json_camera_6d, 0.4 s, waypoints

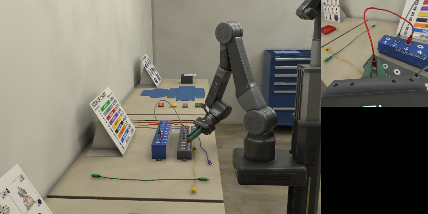R 141 149 1803, -74 61 -28, -48 -19 85, 13. Base. Camera 1487, -2 -97 -25
{"arm": {"position": [0.141, 0.149, 1.803], "rotation": [-0.465, -0.770, -0.437, -0.485, -0.191, 0.853], "gripper": 0.013}, "base": [0.000, 0.000, 0.000]}

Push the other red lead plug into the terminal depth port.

{"arm": {"position": [0.117, 0.163, 1.793], "rotation": [-0.456, -0.767, -0.451, -0.489, -0.208, 0.847], "gripper": 0.000}, "base": [0.000, 0.000, 0.000]}
